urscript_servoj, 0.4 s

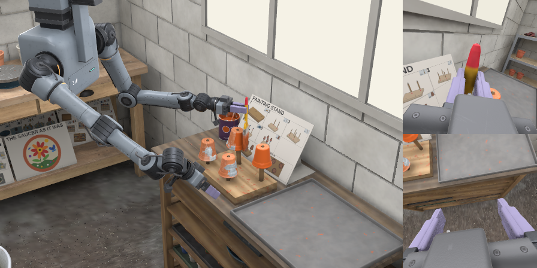R joints 57 1 48 46 -43 -88 -44, 735 -298 1177, 39 52 -76, 80 -59 0, 94. L joints 7 14 2 89 -5 -5 15, 684 338 1183, 100 -3 2, -3 -100 0, 20. Torso joints 725. Base. Camera 1303 -1848 2300, -31 82 -48, 94 35 -1
servoj([0.9967, 0.0098, 0.8463, 0.7957, -0.7501, -1.5341, -0.7594]) # right
rq_move(0) # right
servoj([0.1293, 0.2510, 0.0286, 1.5590, -0.0846, -0.0896, 0.2555]) # left
rq_move(200) # left
set_torso([0.725])
set_base([0.000, 0.000, 0.0000])

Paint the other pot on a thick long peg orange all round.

servoj([0.1125, 0.2716, 0.0509, 1.7029, -0.1077, -0.2164, 0.2903]) # left
rq_move(255) # left
set_base([0.000, 0.000, 0.0002])
